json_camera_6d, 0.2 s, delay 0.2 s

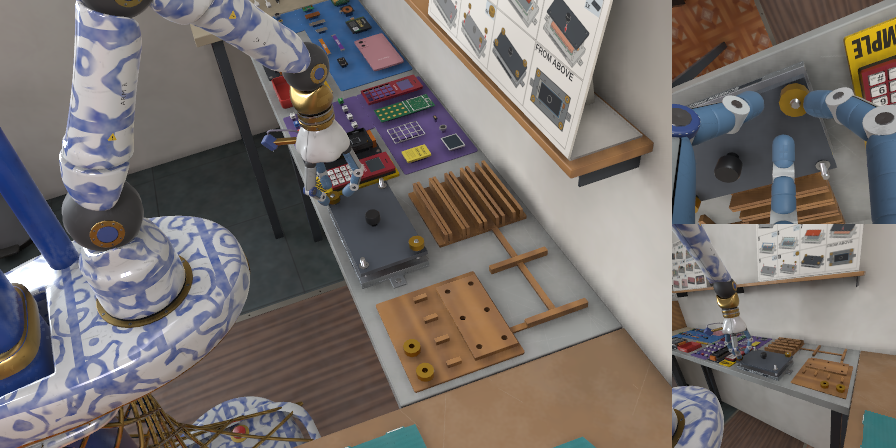R -6 -61 1208, 16 72 67, 57 -62 54, 34, tips 0 -25 146, 22 12 147, -22 12 147. Base. Camera 1695, -17 -72 -68
{"arm": {"position": [-0.006, -0.061, 1.208], "rotation": [-0.807, -0.293, 0.513, 0.568, -0.625, 0.536], "gripper": 0.034, "thumb": [0.000, -0.025, 0.146], "index": [0.022, 0.012, 0.147], "middle": [-0.022, 0.012, 0.147]}, "base": [0.000, 0.000, 0.000]}

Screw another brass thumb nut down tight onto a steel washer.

{"arm": {"position": [0.023, -0.012, 1.132], "rotation": [-0.984, 0.073, 0.162, 0.069, -0.683, 0.728], "gripper": 0.034, "thumb": [0.000, -0.025, 0.146], "index": [0.022, 0.012, 0.147], "middle": [-0.022, 0.012, 0.147]}, "base": [0.000, 0.000, 0.000]}
